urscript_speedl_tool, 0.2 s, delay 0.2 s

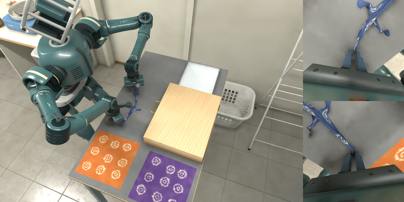R -228 1076 678, 8 100 5, 52 0 -85, 14. L -147 1077 893, 1 100 -9, -99 0 -12, 14. Base. Camera 1091, -4 79 61, 100 5 0

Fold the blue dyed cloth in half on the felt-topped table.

speedl(in_tool([0.000, 0.000, -0.020, 0.02, 0.01, 0.02]), a=5) # right
rq_move(223) # right
speedl(in_tool([0.001, 0.000, -0.011, 0.00, 0.00, 0.00]), a=5) # left
rq_move(223) # left
set_base([0.000, 0.000, 0.00])
